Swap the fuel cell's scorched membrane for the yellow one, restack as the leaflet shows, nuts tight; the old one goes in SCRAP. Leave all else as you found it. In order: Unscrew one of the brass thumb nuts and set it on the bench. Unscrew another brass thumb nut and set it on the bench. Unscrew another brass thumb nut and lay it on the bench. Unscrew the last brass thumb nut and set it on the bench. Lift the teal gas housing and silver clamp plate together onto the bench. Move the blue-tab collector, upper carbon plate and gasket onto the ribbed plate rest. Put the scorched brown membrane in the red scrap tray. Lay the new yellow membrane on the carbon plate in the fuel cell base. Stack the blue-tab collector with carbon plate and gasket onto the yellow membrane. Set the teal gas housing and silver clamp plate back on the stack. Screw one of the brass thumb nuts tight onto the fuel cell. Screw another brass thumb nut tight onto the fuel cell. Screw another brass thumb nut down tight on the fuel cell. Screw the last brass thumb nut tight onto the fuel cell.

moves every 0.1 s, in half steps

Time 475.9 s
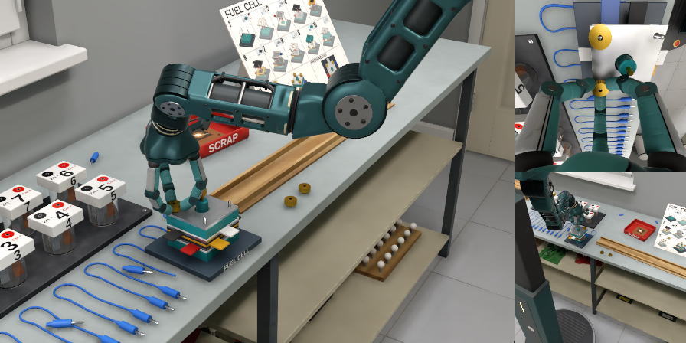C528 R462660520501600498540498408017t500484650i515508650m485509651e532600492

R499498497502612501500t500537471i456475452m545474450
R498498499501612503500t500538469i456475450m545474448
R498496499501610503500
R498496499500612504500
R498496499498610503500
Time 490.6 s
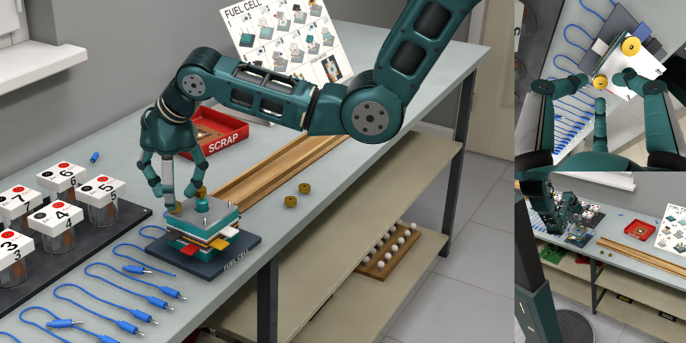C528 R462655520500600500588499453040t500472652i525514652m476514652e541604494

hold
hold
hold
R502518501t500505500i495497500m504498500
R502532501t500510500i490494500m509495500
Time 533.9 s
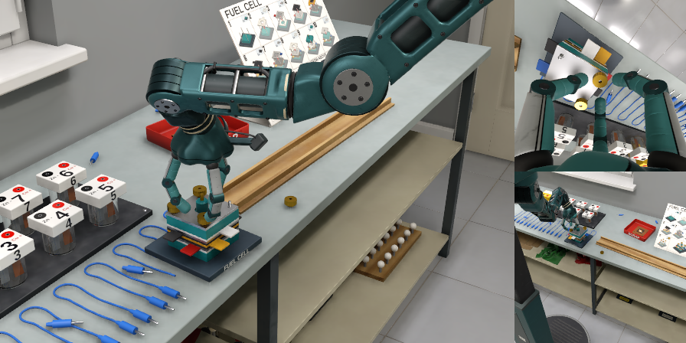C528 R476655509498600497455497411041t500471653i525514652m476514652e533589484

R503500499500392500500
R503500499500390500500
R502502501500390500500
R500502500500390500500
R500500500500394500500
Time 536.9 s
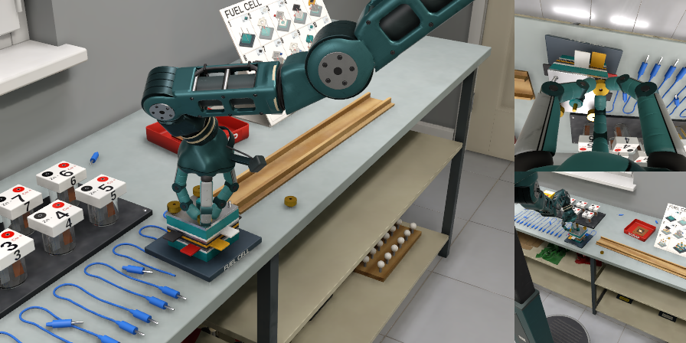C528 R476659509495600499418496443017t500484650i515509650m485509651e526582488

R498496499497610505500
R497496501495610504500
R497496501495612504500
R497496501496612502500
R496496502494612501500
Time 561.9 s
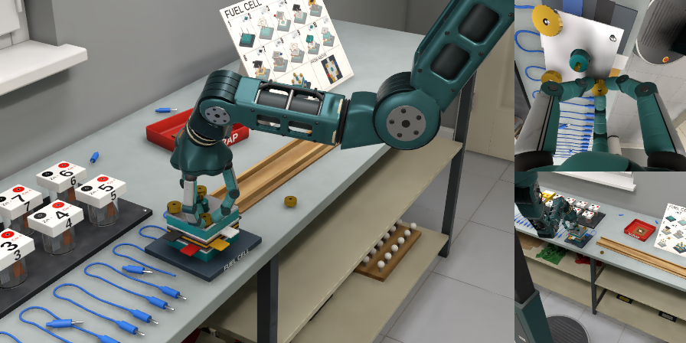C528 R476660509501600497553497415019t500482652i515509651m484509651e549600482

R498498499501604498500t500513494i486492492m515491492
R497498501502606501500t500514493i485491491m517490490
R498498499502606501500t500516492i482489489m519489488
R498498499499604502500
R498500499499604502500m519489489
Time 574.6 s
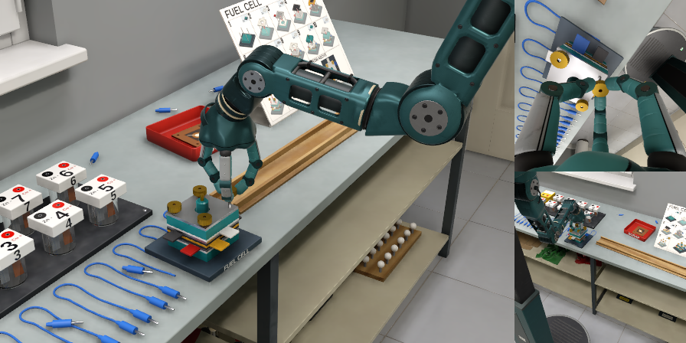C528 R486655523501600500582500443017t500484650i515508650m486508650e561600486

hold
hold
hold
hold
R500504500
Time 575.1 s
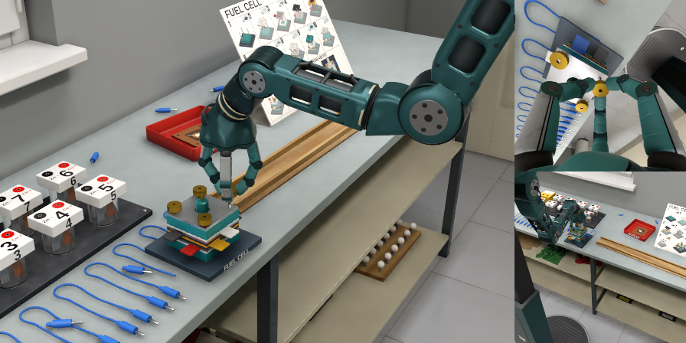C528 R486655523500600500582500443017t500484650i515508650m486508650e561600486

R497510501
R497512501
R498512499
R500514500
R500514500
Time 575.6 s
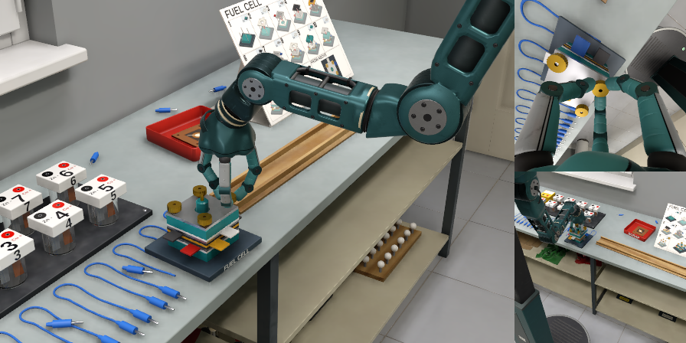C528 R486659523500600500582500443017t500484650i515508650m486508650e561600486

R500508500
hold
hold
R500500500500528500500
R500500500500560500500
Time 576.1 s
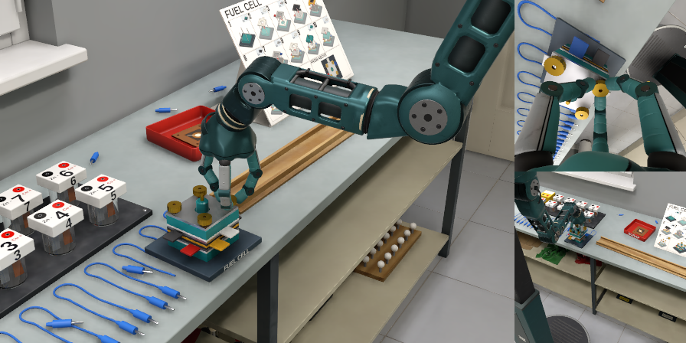C528 R486659523500600500577500436017t500484650i515508650m486508650e560600486

R500500500501584498500
R500500500501602498500
R500500500500610500500
R500500500500610500500
R498500499500612500500
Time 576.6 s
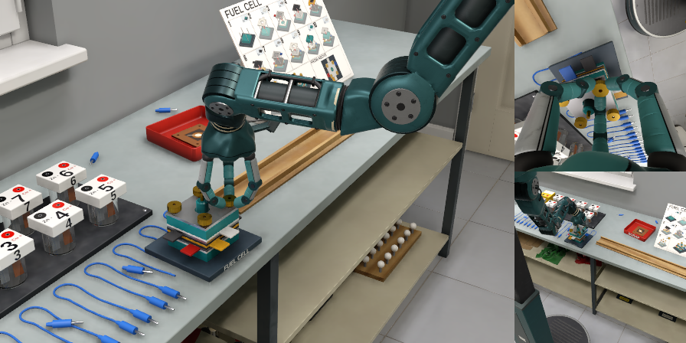C528 R486659523500600500495500400017t500484650i515508650m486508650e548595486

R498500499502612501500
R497500501501612503500
R497502501497612501500
R498500499497612501500
R498500499498612503500
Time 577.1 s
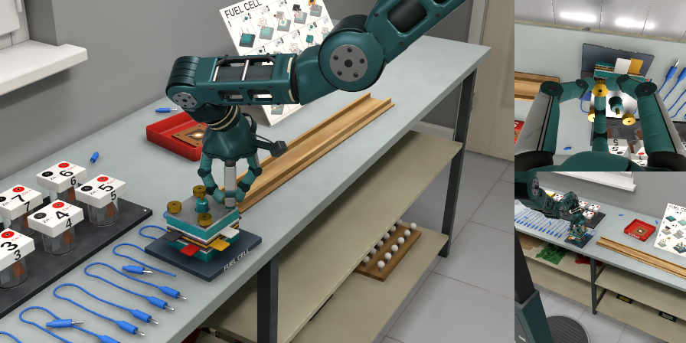C528 R486659523498600501411499455017t500484650i514508650m486508650e531581494

R499500502498610503500
R499500502496612502500
R499500502496610502500i456474452m544473450
R499500502495612504500i456474452m544473450
R499500502495612504500i456474452m544473450
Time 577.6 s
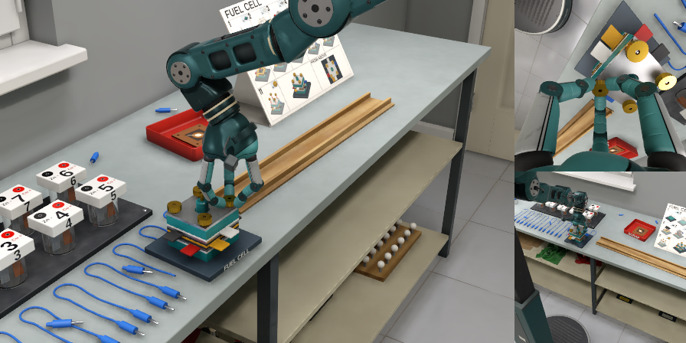C528 R486660523498600502416497555017t500484650i514508650m486508650e524569506

R499500502496612502500i456474451m544473449
R499500502497612501500i456473451m544473449
R497500501497612501500i456473449m544473449
R499500502497612501500i456473450m544473450
R499500502497610501500i456473450m544473449
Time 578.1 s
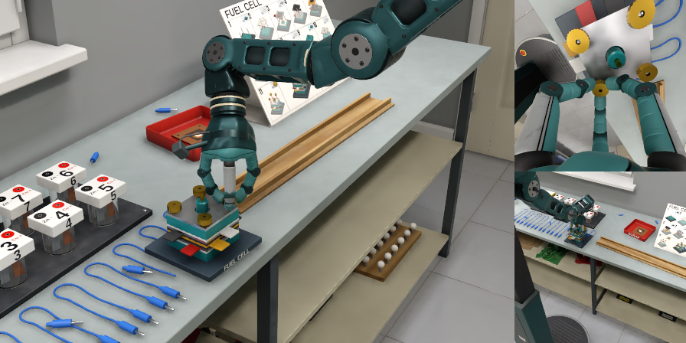C528 R486659523500600501506499600017t500484650i514508650m486508650e541585505

R499500502497612501500i456473450m544473449
R499500502500612500500i456473450m544473449
R499500502500612500500i456473450m544473449
R500500500502610501500i456473450m544473449
R502500501502610501500i456473450m544473449
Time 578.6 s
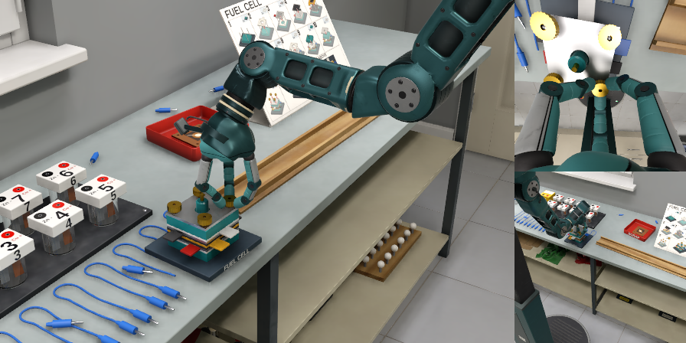C528 R486659523501600500590499544017t500484650i514508650m486508650e557597494

R500500500501608503500i456473450m544473449
R500500500501592503500i456473450m544473449
R500498500499570502500i456473450m544472449
R500498500500540500500i456473450m544472449
Ri456473450m544472449
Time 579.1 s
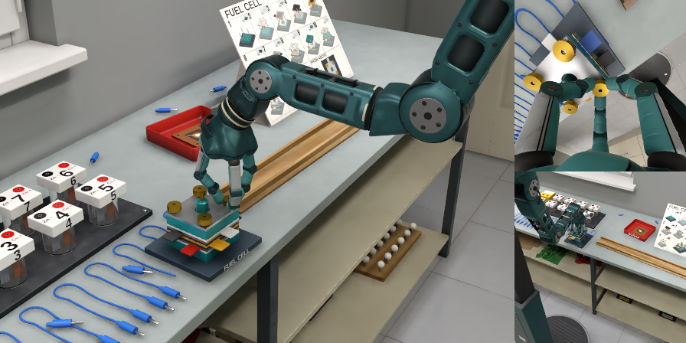C528 R486659523500600500596500472017t500484650i514508650m486508650e562600487

Ri456473450m544472449
Ri456473450m544472449
Rt500532478i463477466m537476465
Rt500512494i485491491m515490491
R500500500t500499500i500500501m500500501
Rt500499500i501500500m499500500
R500498500t500499500i501500500m499500500
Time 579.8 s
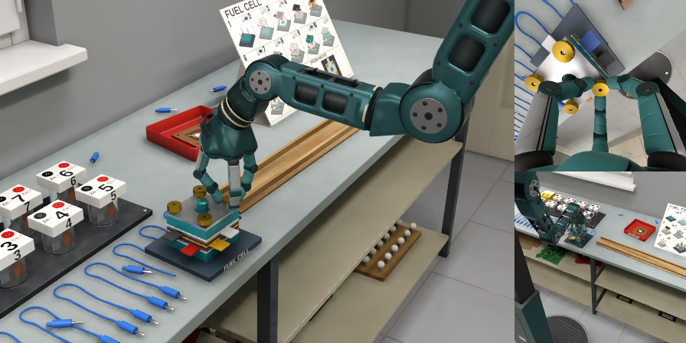C528 R486659523500600501596500471021t500481651i516509652m484509652e562600487

R500490500500494500500t500499499i501500499m499501499
R500480500500486500500t500494500i505503500m495503500
R500480500498464499500t500491501i508504500m492505500
R500486500498442499500t500493502i507504501m493504501
R502494501500418500500t500496501
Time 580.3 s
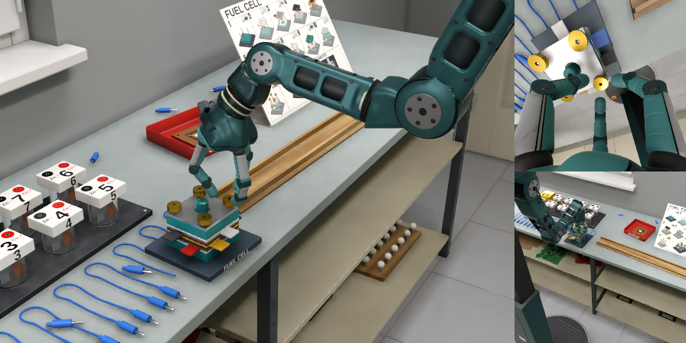C528 R486655523500600500600500505039t500473652i524514652m476514652e561600490

R502498501500400500500
R499498502500392500500
R497500501500390500500
R497500501498390499500
R499500502498390499500
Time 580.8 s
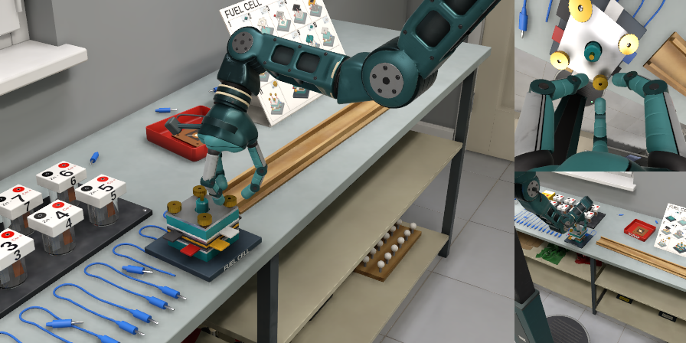C528 R486655523500600500547499588040t500472652i525514652m475514652e550592500

R499500502500390500500
R500500500500390500500
R500498500498390499500
R498498499498392499500
R498498499500392500500
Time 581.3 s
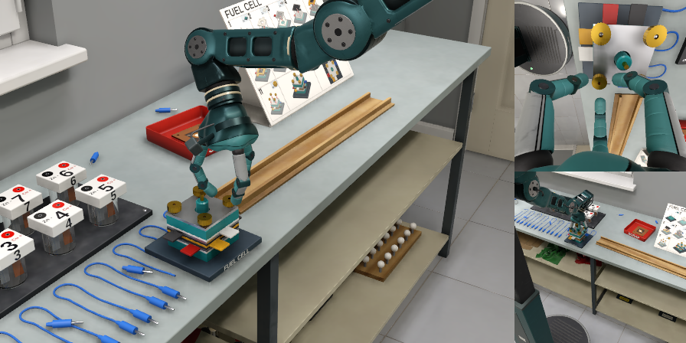C528 R486655523500600500448500585040t500472652i525514652m475514652e532577507

R499500497500390500500
R499500497500390500500
R501498498500390500500
R501500498501390498500
R501502498501392498500
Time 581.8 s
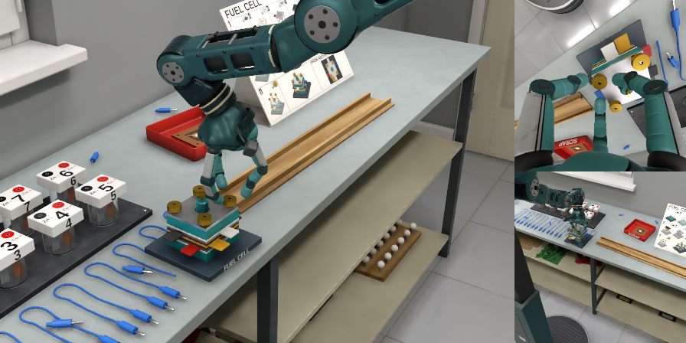C528 R486655523500600500400500498040t500472652i525514652m475514652e525572501

R501500498500392500500
R503500499500390500500
R503500499502390501500
R501500498502390501500
R501500498501392498500
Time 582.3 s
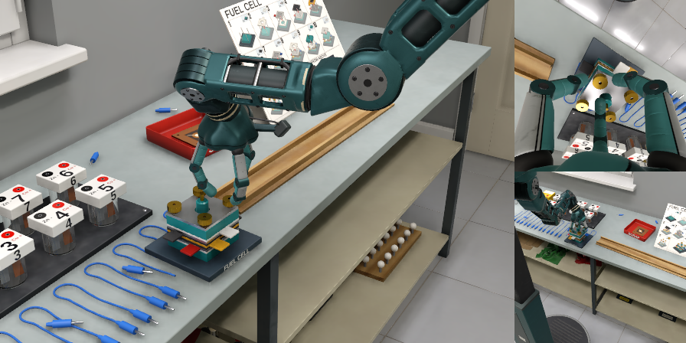C528 R486655523499600500443499418040t500472652i525514652m475514652e539589489

R501502498501392498500
R502502501500390500500
R502500501499390502500
R502500501499390502500
R502500501502394501500
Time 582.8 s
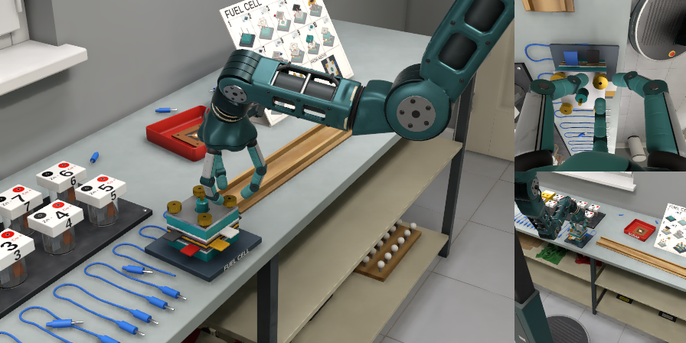C528 R486655523501600499551499414040t500472652i525514652m475514652e555598485

R502500501502410501500
R502500501500430500500
R499500502500462500500
hold
R500500500500498500500
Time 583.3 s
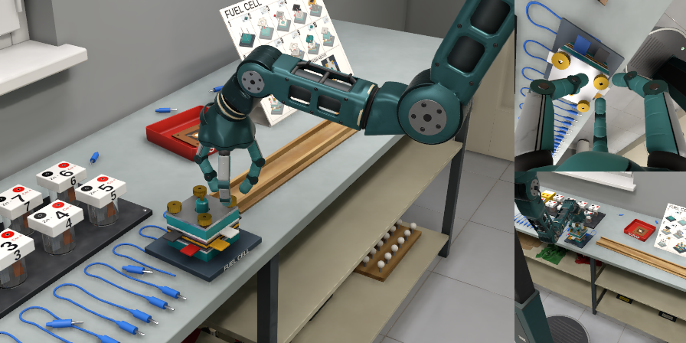C528 R486655523500600500582500443040t500472652i525514652m475514652e561600486

hold
hold
R502516501t500501500i499499500m502499500
R502528501t500507500i494496500m507496500
R502522501t500511500i491495500m510494500
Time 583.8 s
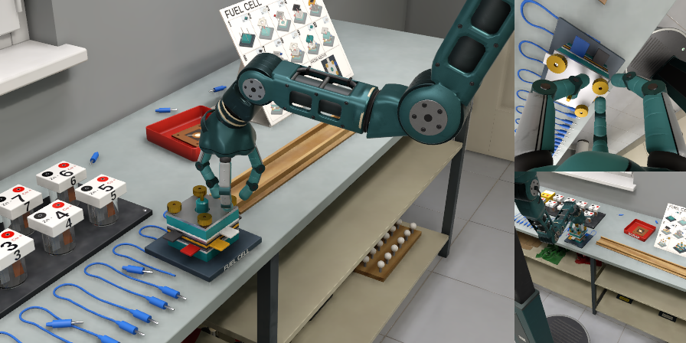C528 R486659523500600500582500443033t500476652i522513652m479512652e561600486

R500508500499506502500t500510500i491495500m509495500
R500500500499528502500t500510496i486492493m515492493
R501498498500554500500t500524486i470483478m531482477
R501500498501582498500t500530479i464479468m538478466
R500498500501602498500t500530480i465480470
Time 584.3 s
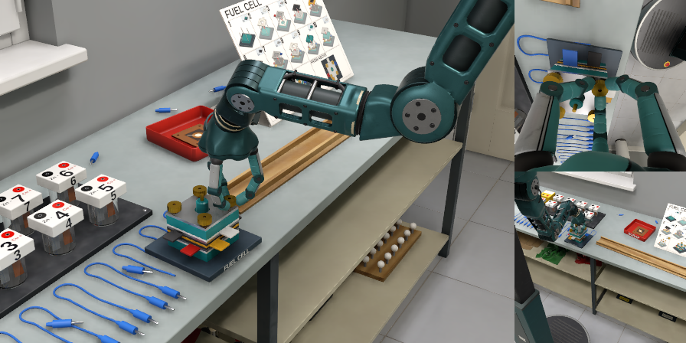C528 R486659523500600500545500411018t500483651i514508650m485509651e558599485

R498496499500610500500t500531478i464479468m538478465
R498496499500610500500t500534474i461477461m541476458
R500496500502610501500t500537470i458475454m544474451
R498496499502610501500t500538469i456475451m545474448
R497496501501612503500
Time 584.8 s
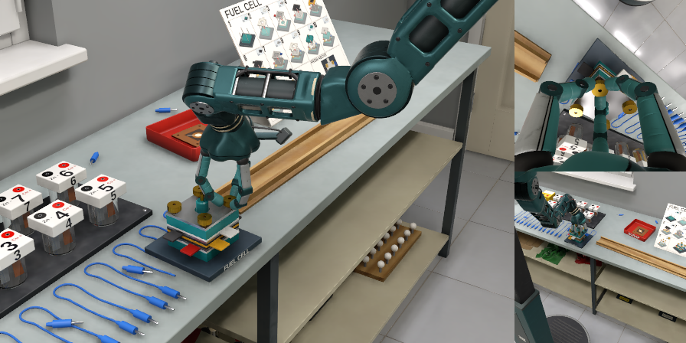C528 R486660523498600501446499416017t500483650i514508650m485509651e542591488

R497496501497612501500i457475452
R497496501497612501500
R499496502499612502500
R499494502498610503500
R499494502498610503500
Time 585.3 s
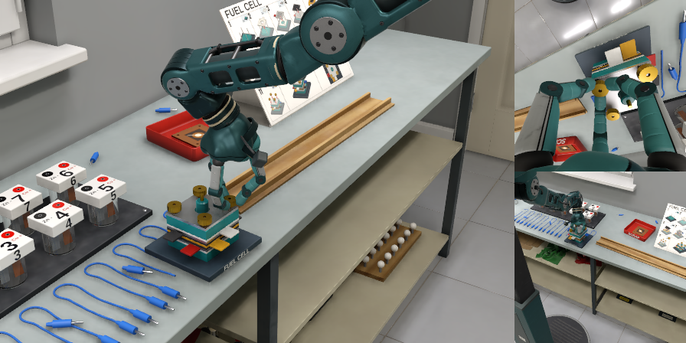C528 R486660523497600502400497505017t500484650i514508650m485509651e526575498

R499496502496612502500
R499496502495612504500
R499494502495612504500
R499494502496612502500
R499496502496612502500
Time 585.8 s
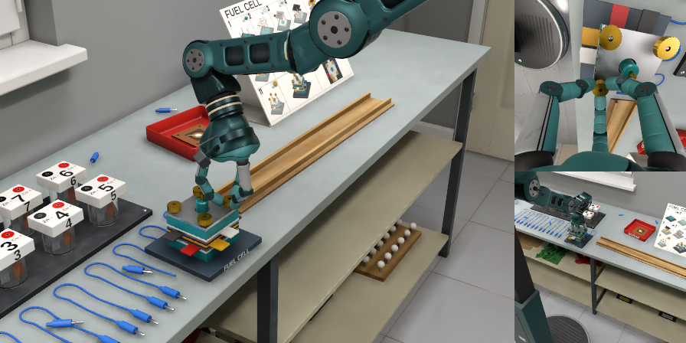C528 R486660523498600502454497589017t500484650i514508650m485508651e531576506

R499496502496612500500
R499496502496614500500
R499496502497614501500
R501494503499612502500
R502496501499612502500
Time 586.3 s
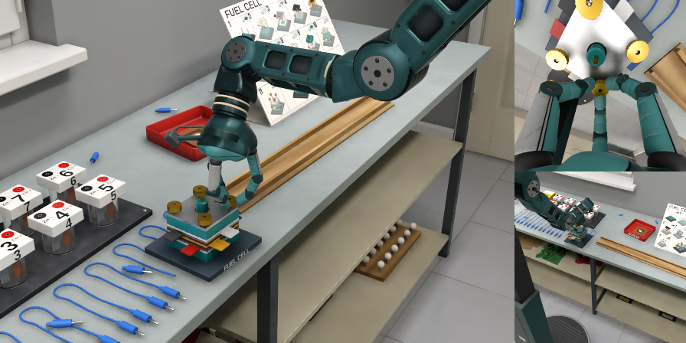C528 R486660523501600500555499584017t500484650i514508650m486508651e547590502

R502496501501614503500
R502496501501614503500
R502494501501612503500
R502494501502608504500
R500494500502594504500
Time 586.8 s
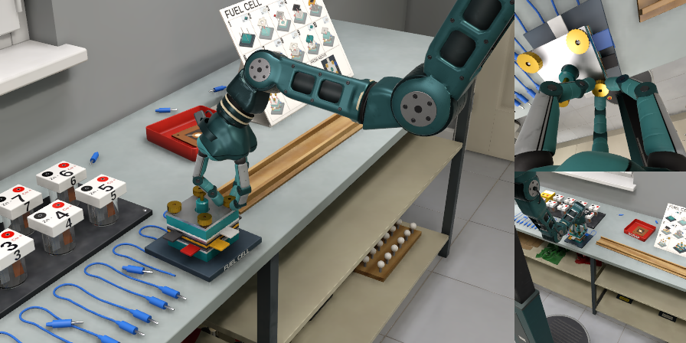C528 R486660523501600499600499505017t500484650i514508650m485508651e560599491

R500494500502572504500
R500494500502540504500
hold
R500494500502502501500
Rt500536472i458475455m543474452
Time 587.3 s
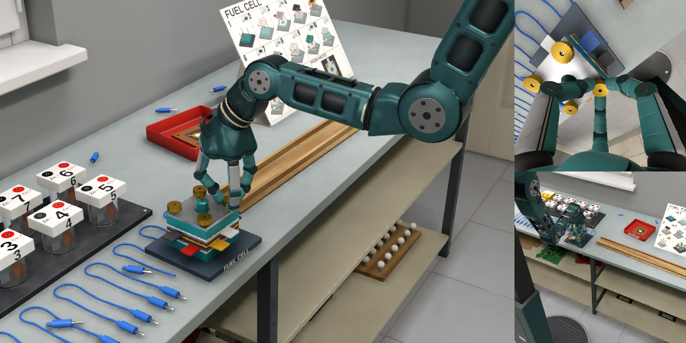C528 R486660523500600500596500471017t500484650i514508650m485508651e562600488

Rt500532477i462477463m539476460
Rt500528482i466480471m535478469
Rm535478468
R500492500m535478468
R500490500m535478468
Rt500530479i464478467m537477465
Rt500534475i461477460m540475458
Rt500537471i458475454m543474451
Rt500538469i457474451m544473448
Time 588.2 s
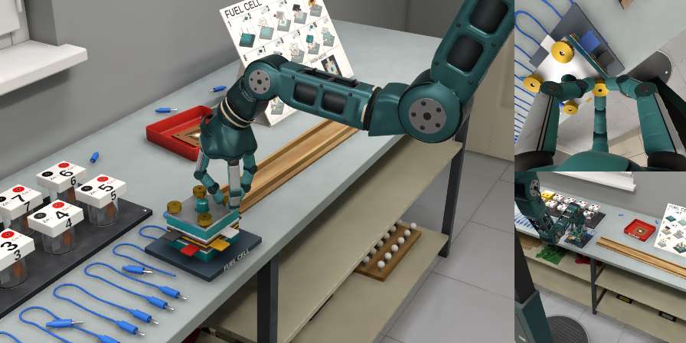C528 R486659523500600500596500471017t500483650i514508650m485508651e562600487

Rt500529480i465479469m536478467
Rt500509496i488493494m512492494
Rt500499500i500500501m500500501
Rt500499500i501500500m499500500
R500492500t500498500i501500499m499500499
R501490498500494500500t500498500i501500499m499500499
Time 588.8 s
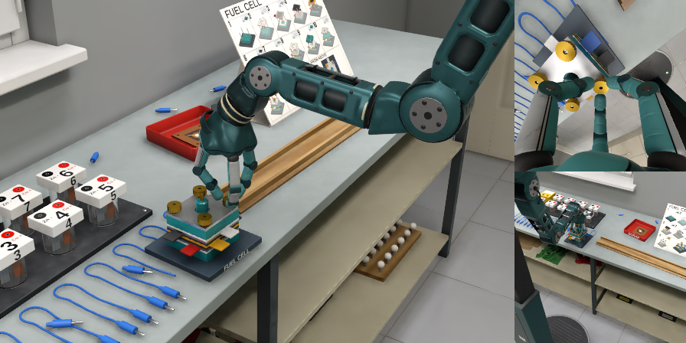C528 R486657523499600500596501472022t500481651i517510651m483510652e562600488

R501486498500484500500t500493500i506503499m494503499
R503486499499462497500t500493501i507504501m493504500
R502490501499438497500t500493501i506504501
R502496501498416499500t500496501i504502501m496502501
R503500499500398500500
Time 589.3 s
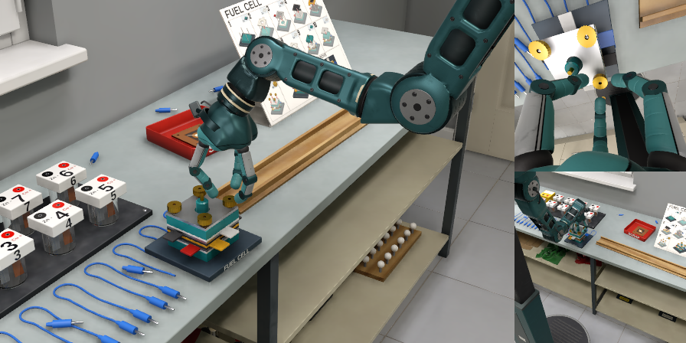C528 R486655523501600500599499517038t500473652i523513652m476514652e559599491

R500500500500392500500t500499501
R499500502500390500500t500499501
R499498502497390501500
R499498502498390499500
R497500501500392500500
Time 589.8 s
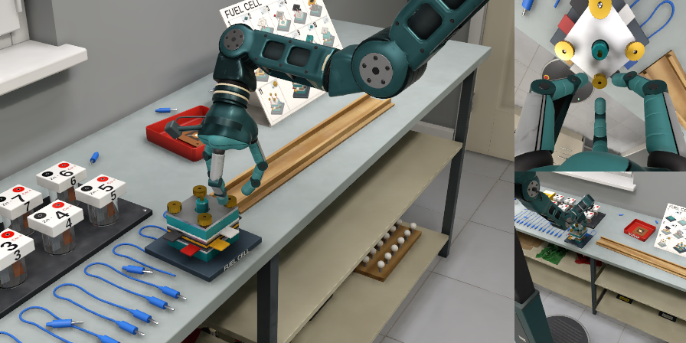C528 R486655523500600500526500597040t500471653i524514652m475514652e547590502

R498500499500392500500
R500498500500390500500
R498498499500390500500
R498500499498390499500
R499500497499392497500
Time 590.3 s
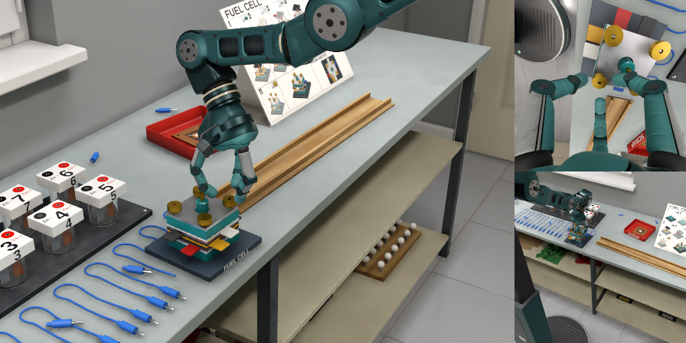C528 R486655523500600500430500571040t500471653i524514652m475514652e529573507

R501498498500392500500
R501500498500390500500
R501500498500390500500
R501500498500390500500
R501502498503390499500
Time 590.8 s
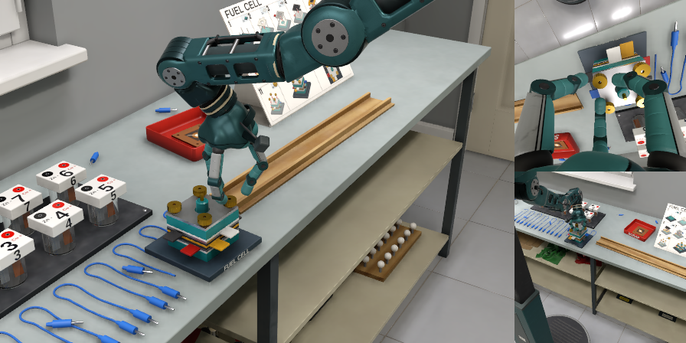C528 R486655523500600499403500475040t500471653i524514652m475514652e527576498

R500500500502390501500
R501500498500390500500
R503500499501390498500
R503500499503390499500
R501500498500392500500
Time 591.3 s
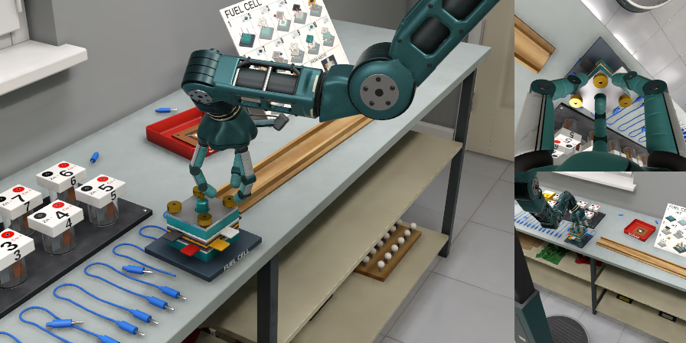C528 R486655523500600500473500404040t500471653i524514652m475514652e542591488

R503502499500392500500
R502502501500392500500
R502500501499392502500
R502500501499396502500
R502500501502410501500
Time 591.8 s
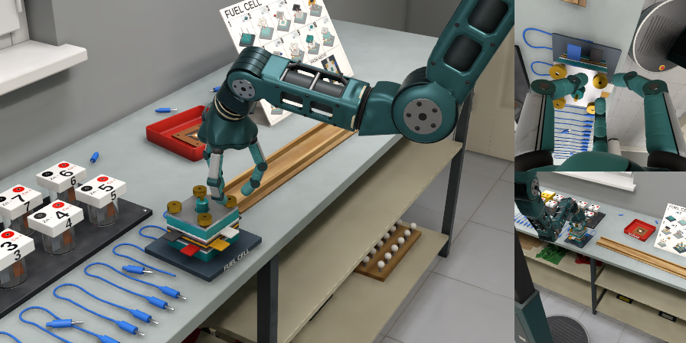C528 R486655523500600499560499420040t500471653i524514652m475514652e558599485

R499500502502432501500
R500500500500464500500
R500500500
hold
hold
hold
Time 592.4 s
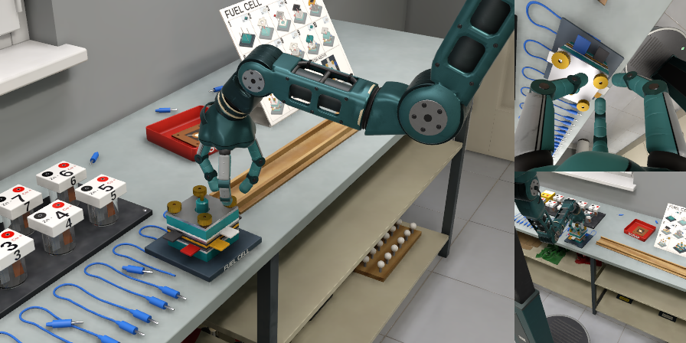C528 R486655523500600500582500443040t500471653i524514652m475514652e561600486

hold
R500502500
R500506500
hold
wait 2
R502514501t500505500i497498501m504498500
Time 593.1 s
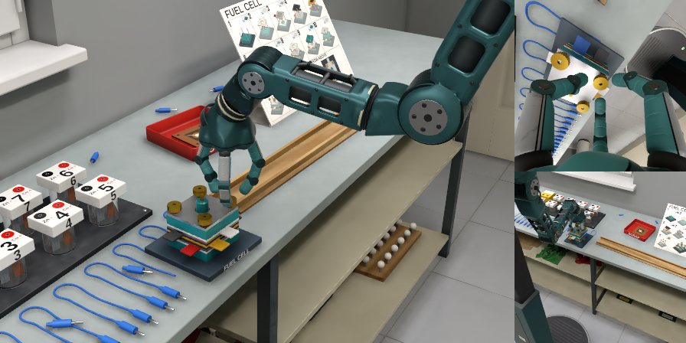C528 R486655523500600500582500442040t500471653i524514652m475514652e561600486

R502526501t500510500i492496501m508495500
R500520500t500512500i490494500m510494500
R500508500500504500500t500506498i492495497m508496497
R500500500500528500500t500520489i475485483m525486484
R501500498500556500500t500532479i463479468m538478468
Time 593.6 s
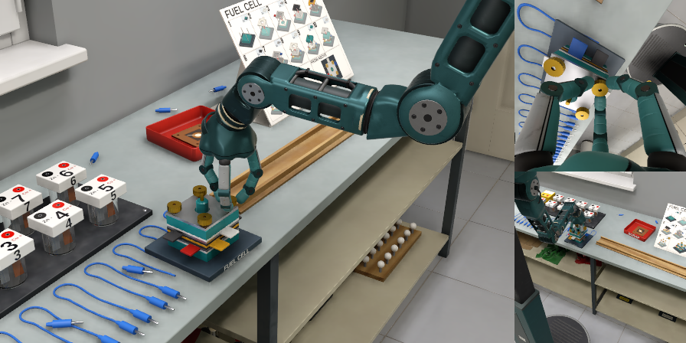C528 R486659523500600500576500435020t500482652i515509651m484509651e560600486

R498498499500582500500t500536473i459477460m542476459
R500498500500600500500t500536473i459477460m542476459
R498498499500610500500t500538471i458476456m543475455
R498496499500612500500t500540468i456474450m545474449
R498496499502612501500
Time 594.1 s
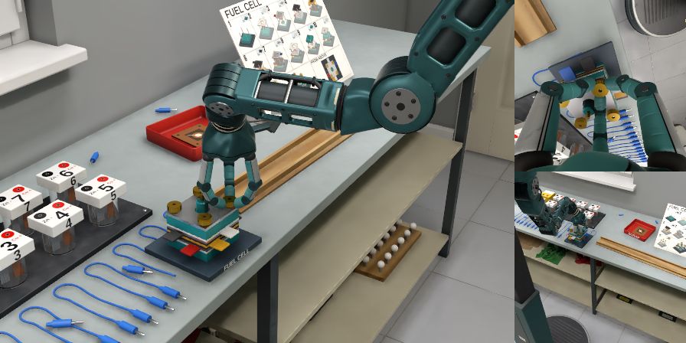C528 R486660523500600499505499400017t500484650i514508650m485509651e548595486

R498496499502610501500
R497496501501610503500i456475451
R497498501497612501500
R497496501497612501500
R499496502499612502500
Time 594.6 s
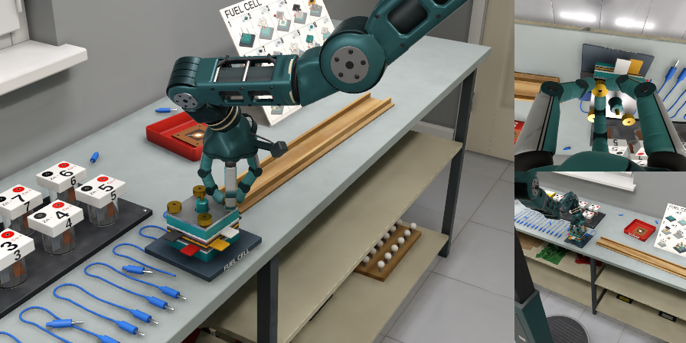C528 R486660523498600501411499454017t500484650i514508650m485509651e531582494

R499496502498612503500
R499496502497612505500
R499496502495612504500
R499496502496612502500
R499496502496612502500
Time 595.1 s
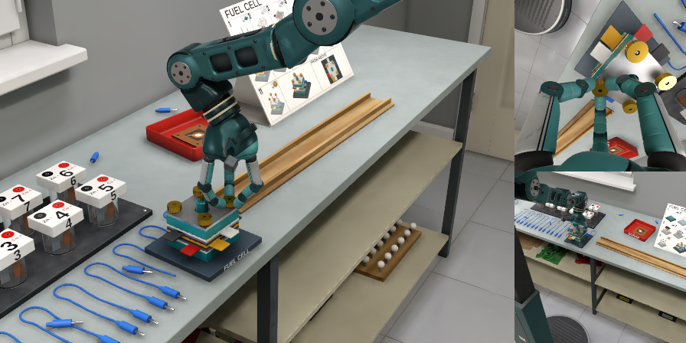C528 R486660523498600502416497555017t500484650i514508650m485509651e525570505

R501496503495612504500
R500496504495612504500m545473448
R498498503496614500500t500539468i456474449
R499496502497614498500
R501496503497612501500
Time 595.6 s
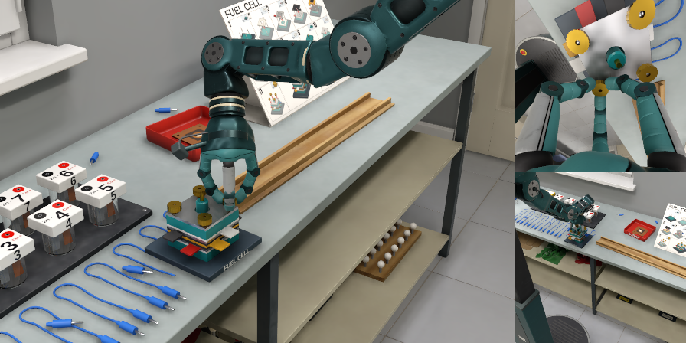C528 R486660523501600501506499600017t500484650i514508651m485509651e540585505

R501496503499612502500
R502496501501612503500
R502496501501612503500
R502496501501614503500
R502496501501614503500
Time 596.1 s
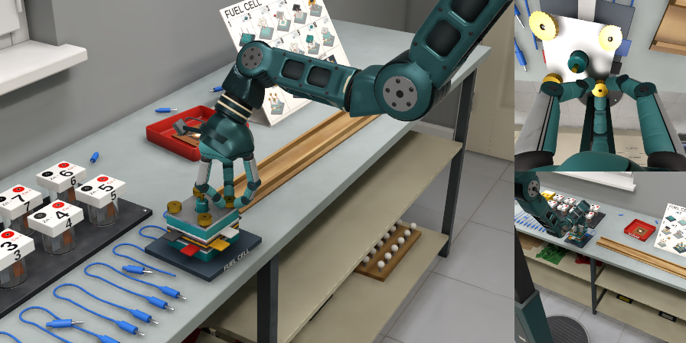C528 R486660523502600500584498554017t500484650i514508651m485509651e556597495

R502496501502610504500
R502496501502594504500
R500494500502570504500
R500494500502540504500
hold
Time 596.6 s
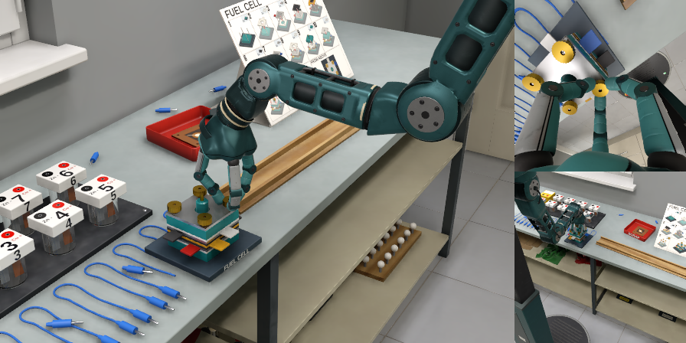C528 R486660523501600500596499472017t500484650i514508650m485509651e561600488

Rt500538471i457475454m544474452
Rt500534476i461477462m540475460
Rt500529481i465480470m536478468
Rm536478468
R500494500m536478468
R500492500500500500500m536478468
Rm536478468
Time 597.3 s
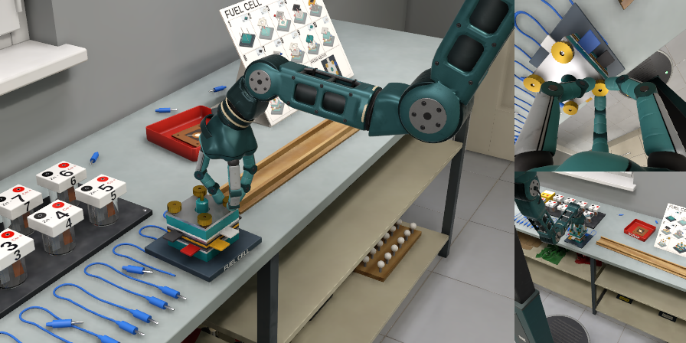C528 R486660523500600500596500471017t500483651i514508651m485509651e562600487

Rt500533477i462478465m539476462
Rt500536473i459476458m542474455
R500492500t500539468i456474451m544473448
Rt500529481i466480471m535479470
Rt500507497i491494496m510494496
Rt500499500i501500500m499500500
Rt500498500
R500492500t500498500i501501499m499500499
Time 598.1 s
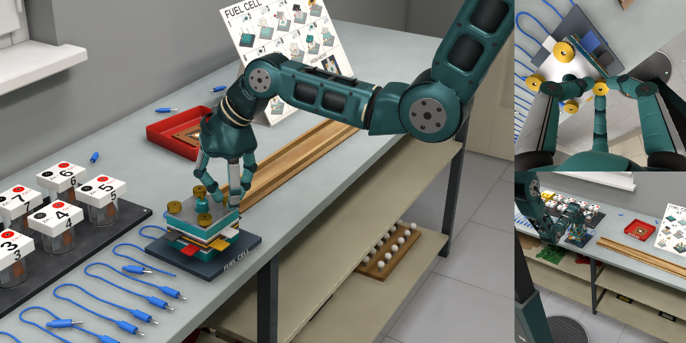C528 R486658523500600500596500471022t500482651i517510652m483510652e562600488

R501488498500494500500t500498500i501500499m499500499
R501484498500482500500t500493500i507504500m494503500
R503486499498460499500t500493501m493504501
R502490501498436499500t500493501i506504501
R502496501499414497500
